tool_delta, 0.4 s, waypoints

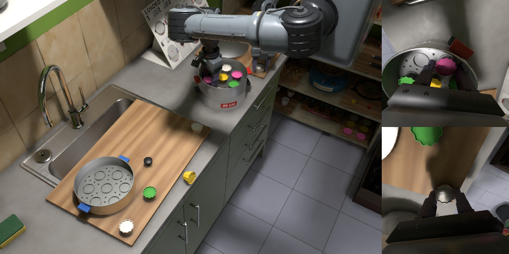R 301 1100 1353, 0 100 0, 100 0 -1, 44. L 66 1033 1198, 0 100 0, -59 0 81, 53. Base. Camera 1138, -1 74 67, 100 1 0

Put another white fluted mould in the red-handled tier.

R500500493500500500490 L500500485500500500500 B500500500
